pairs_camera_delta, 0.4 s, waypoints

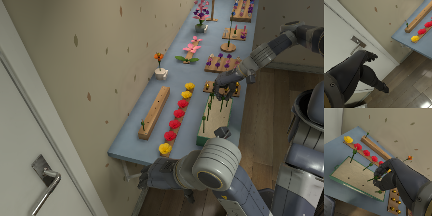R 256 -45 1038, 6 73 68, -95 -17 27, 9, tips 15 34 125, 23 59 125, 6 57 125, -10 40 65, -21 39 58. L 19 197 619, 7 73 68, 84 33 -43, 96, tips 15 12 123, 21 -106 124, 4 -106 125, -13 -107 122, -28 -104 102. Base. Camera 872, -6 -73 -69

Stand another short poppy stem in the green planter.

R: position x=+15 y=+15 z=+8 rotation rx=-0.1 ry=+0.2 rz=-0.2 grip=-2 thumb thumb_x=+0 thumb_y=+1 thumb_z=+0 index index_x=+0 index_y=-1 index_z=+0 middle middle_x=+0 middle_y=-1 middle_z=+0 ring ring_x=+0 ring_y=+0 ring_z=+1 little little_x=+0 little_y=+0 little_z=+0 | L: position x=+0 y=+0 z=+0
